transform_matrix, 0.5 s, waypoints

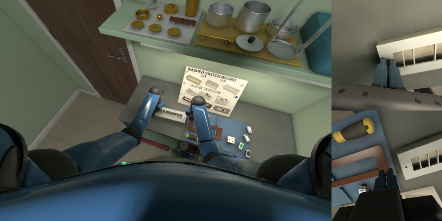R 466 -172 933, 0 -1 -100, 42 91 -1, 7. L 551 75 900, 0 -1 -100, -62 -79 0, 7. Base. Camera 94 1 1752, 47 1 -88, 2 -100 0
right matrix: -0.908 0.419 -0.003 0.466 0.419 0.908 -0.009 -0.172 -0.002 -0.010 -1.000 0.933; gripper: 0.007
left matrix: 0.786 -0.618 0.004 0.551 -0.618 -0.786 -0.005 0.075 0.006 0.002 -1.000 0.900; gripper: 0.007
base: 0.000 0.000 0.000

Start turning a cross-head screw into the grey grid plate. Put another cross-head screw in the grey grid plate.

right matrix: -0.983 0.182 0.003 0.497 0.182 0.983 -0.005 -0.131 -0.003 -0.005 -1.000 0.917; gripper: 0.000
left matrix: 0.780 -0.625 0.004 0.551 -0.625 -0.780 0.003 0.076 0.001 -0.005 -1.000 0.900; gripper: 0.000
